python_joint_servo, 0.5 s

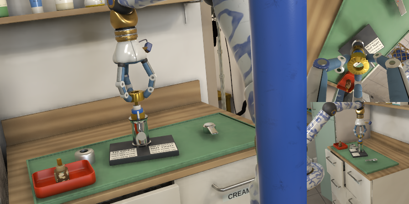R joints 23 38 43 67 -25 84 -161, 594 7 1053, 0 -1 -100, -100 6 0, 41, tips 0 -27 145, 25 15 146, -24 15 146. Torso joints 495. Base. Camera -303 412 1278, 86 -44 -25, -48 -87 -12
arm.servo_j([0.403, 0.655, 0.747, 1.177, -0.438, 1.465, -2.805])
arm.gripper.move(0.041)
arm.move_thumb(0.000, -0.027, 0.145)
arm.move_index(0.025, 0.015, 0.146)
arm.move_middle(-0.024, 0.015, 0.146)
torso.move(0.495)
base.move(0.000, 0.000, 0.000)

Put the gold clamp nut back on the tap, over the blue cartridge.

arm.servo_j([0.417, 0.662, 0.741, 1.244, -0.442, 1.394, -2.793])
arm.gripper.move(0.026)
arm.move_thumb(0.000, 0.002, 0.130)
arm.move_index(-0.014, -0.006, 0.120)
arm.move_middle(0.014, -0.007, 0.119)
